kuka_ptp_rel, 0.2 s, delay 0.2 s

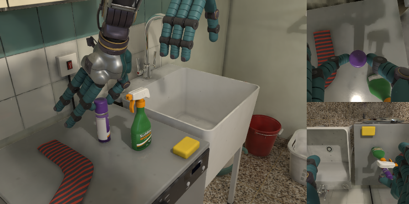R joints 10 31 16 92 -32 63 -70, 710 -251 368, 0 0 -100, 0 100 0, 202, tips 0 -119 232, 37 116 235, 0 116 235, -37 116 235. L joints -14 65 -1 70 -40 31 122, 949 -47 164, 40 -7 -91, -18 -98 0, 39, tips 0 36 231, 37 -135 228, 0 -32 234, -37 -135 228. Torso joints 239. Camera 284 496 591, 56 -69 -46, -78 -62 -1

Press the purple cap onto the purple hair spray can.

R: PTP_REL {A1 -0.01, A2 0.13, A3 -0.01, A4 -0.17, A5 0.00, A6 0.07, A7 -0.04}
L: PTP_REL {A1 0.03, A2 0.55, A3 -0.23, A4 -0.19, A5 0.01, A6 -0.39, A7 0.08}
L: GRIP(24.4)
